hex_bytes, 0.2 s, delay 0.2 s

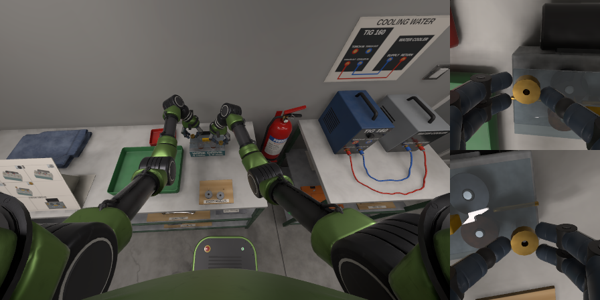R -23 762 543, 9 100 0, 100 -9 1, 23, tips 0 -22 144, 12 18 146, -12 17 145. L -190 760 589, -10 99 1, 99 10 -3, 26, tips 0 23 144, 12 -20 146, -12 -20 146. Base. Head 0 57. Camera 1724, 0 84 54, 100 0 0

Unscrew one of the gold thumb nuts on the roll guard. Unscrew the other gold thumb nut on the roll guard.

80980980A7EB79BC6CD3F8008008008008008008008008008067F880F80D854C58C98800800800800800800800800800800800800800800
